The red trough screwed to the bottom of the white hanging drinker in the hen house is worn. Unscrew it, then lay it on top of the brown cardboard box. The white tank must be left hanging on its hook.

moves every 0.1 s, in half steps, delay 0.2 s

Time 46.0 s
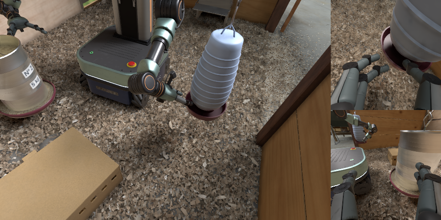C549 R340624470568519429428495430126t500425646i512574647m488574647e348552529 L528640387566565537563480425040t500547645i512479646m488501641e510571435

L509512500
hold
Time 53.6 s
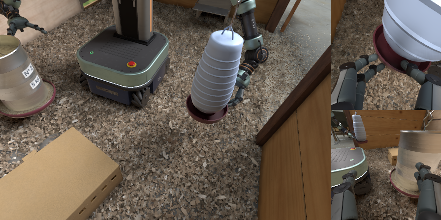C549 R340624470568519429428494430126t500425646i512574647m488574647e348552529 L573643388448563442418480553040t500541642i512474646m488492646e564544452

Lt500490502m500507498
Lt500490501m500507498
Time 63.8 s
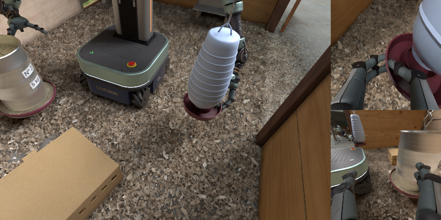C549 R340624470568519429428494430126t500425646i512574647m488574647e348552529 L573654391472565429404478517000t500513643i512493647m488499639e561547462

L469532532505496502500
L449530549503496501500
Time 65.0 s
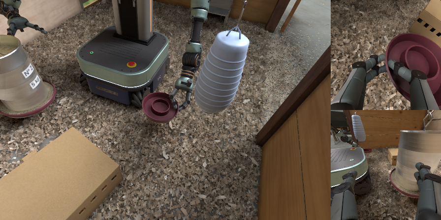C549 R340624470568519429428494430126t500425646i512574647m488574647e348552529 L524667397477569431403477509000t500513643i512493647m488499639e542558478

L409478417501498502500
L411476416501498502500
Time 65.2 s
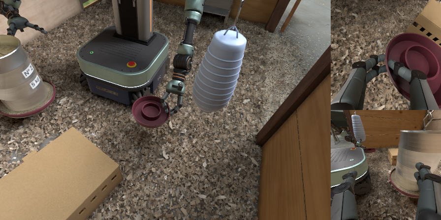C549 R340624470568519429428494430126t500425646i512574647m488574647e348552529 L513665388478569431403476507000t500513643i512493647m488499639e537561476

L410474418
L412474422500502500500
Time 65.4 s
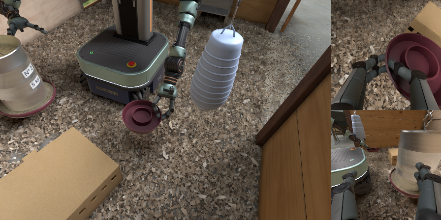C549 R340624470568519429428494430126t500425646i512574647m488574647e348552529 L504663379479569430403477506000t500513643i512493647m488499639e532564473

L412470417
L415468420500504500500
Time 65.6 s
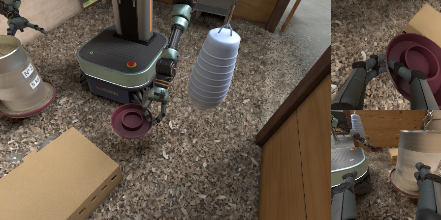C549 R340624470568519429428494430126t500425646i512574647m488574647e348552529 L494660370479569431403476506000t500513643i512493647m488499639e526568470

L414466418501506502500
L414466421501506502500
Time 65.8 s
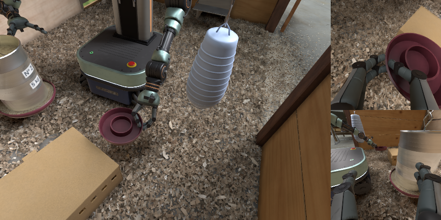C549 R340624470568519429428495430126t500425646i512574647m488574647e348552529 L484657361479569431403477507000t500513643i512493647m488499639e519570465

L412462417499506503500
L415462423499506503500
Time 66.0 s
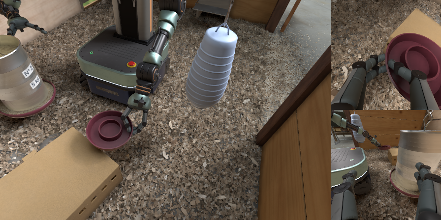C549 R340624470568519429428495430126t500425646i512574647m488574647e348552529 L472653351477569431403477510000t500513643i512492647m488499639e510573456

L411458420501508502500
L412458422502510499500
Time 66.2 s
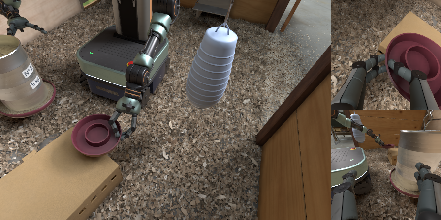C549 R340624470568519429428495430126t500425646i512574647m488574647e348552529 L466650345475569432404476511000t500513643i512493647m488499639e507573452

L418456425501512497500
L426458435501512497500
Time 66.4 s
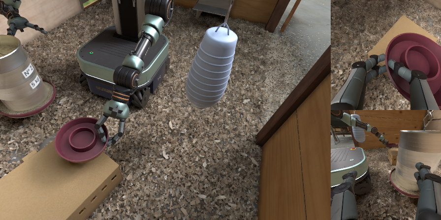C549 R340624470568519429428495430126t500425646i512574647m488574647e348552529 L456646336473569433404476514000t500513643i512493647m488499639e500573445

L436462443501510497500
L451472458501508497500
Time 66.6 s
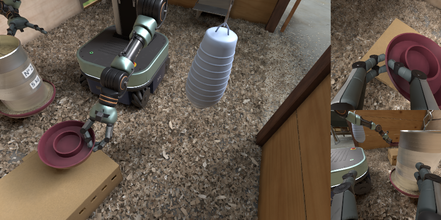C549 R340624470568519429428495430126t500425646i512574647m488574647e348552529 L447641329471570434404478518000t500513643i512493647m488499639e494572437

L467478472499506498500
L482486487500504500500
